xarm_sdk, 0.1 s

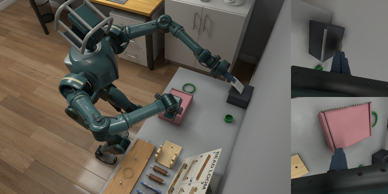R 533 -102 123, 7 43 -90, 13 89 44, 0. L 770 194 130, 85 -15 -50, 49 -9 86, 0. Base. Camera 692 -789 1127, -27 57 -78, 93 35 -6
right.set_servo_cartesian([532.7, -101.6, 122.9, 153.9, 0.1, 171.5])
right.set_gripper_position(0)
left.set_servo_cartesian([770.4, 194.4, 130.5, 120.1, 0.1, 80.1])
left.set_gripper_position(2)
base.move(0.0, 0.0, 0.0)

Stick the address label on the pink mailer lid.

right.set_servo_cartesian([532.7, -101.6, 122.3, 154.0, 0.1, 171.5])
left.set_servo_cartesian([761.7, 187.7, 148.4, 120.1, 0.1, 80.0])
left.set_gripper_position(5)
base.move(0.1, 0.1, 0.0)
